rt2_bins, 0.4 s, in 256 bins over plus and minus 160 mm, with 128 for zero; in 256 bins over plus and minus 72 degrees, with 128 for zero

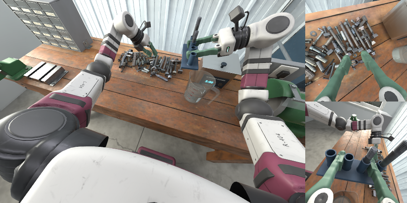R 500 -7 280, -9 93 -37, 100 10 0, 53. L 634 187 135, 36 -47 -81, -23 -88 41, 27. Camera 116 20 505, 48 15 -86, 30 -95 0

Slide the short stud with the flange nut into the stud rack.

0 128 128 128 129 128 128 143 144 151 88 132 138 157 186
